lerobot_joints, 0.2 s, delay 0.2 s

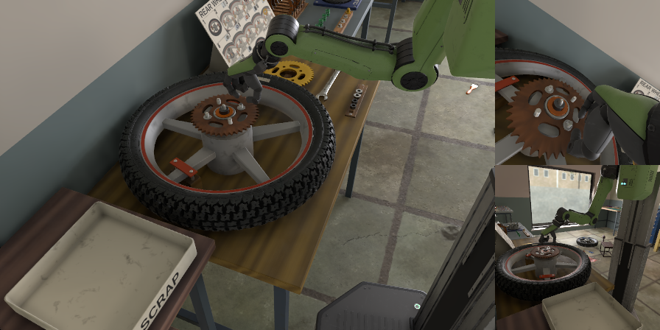R joints 3 15 104 -74 28, 500 -274 174, 1 2 -100, 92 -40 0, 12, tips 17 28 106, 17 66 108, 6 43 74, -10 40 66. Torso joints 896. Base. Camera 272 550 777, 19 -69 -70, -97 -22 -6
{"j1.pos": 3.2, "j2.pos": 15.4, "j3.pos": 104.2, "j4.pos": -73.6, "j5.pos": 27.8, "grip.pos": 13, "thumb_x.pos": 17.4, "thumb_y.pos": 27.6, "thumb_z.pos": 106.5, "index_x.pos": 17.4, "index_y.pos": 66.0, "index_z.pos": 107.6, "middle_x.pos": 6.3, "middle_y.pos": 43.5, "middle_z.pos": 74.0, "ring_x.pos": -9.8, "ring_y.pos": 40.3, "ring_z.pos": 66.0, "t1.pos": 896.2, "forward.pos": 0.0, "left.pos": 0.0, "turn_left.pos": 0.0}

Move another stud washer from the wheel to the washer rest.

{"j1.pos": 2.9, "j2.pos": 13.8, "j3.pos": 101.0, "j4.pos": -69.3, "j5.pos": 28.1, "grip.pos": 12, "thumb_x.pos": 17.4, "thumb_y.pos": 27.5, "thumb_z.pos": 106.5, "index_x.pos": 17.3, "index_y.pos": 66.0, "index_z.pos": 107.6, "middle_x.pos": 5.4, "middle_y.pos": 43.6, "middle_z.pos": 74.3, "ring_x.pos": -9.8, "ring_y.pos": 39.6, "ring_z.pos": 66.0, "t1.pos": 896.2, "forward.pos": 0.1, "left.pos": 0.0, "turn_left.pos": 0.0}
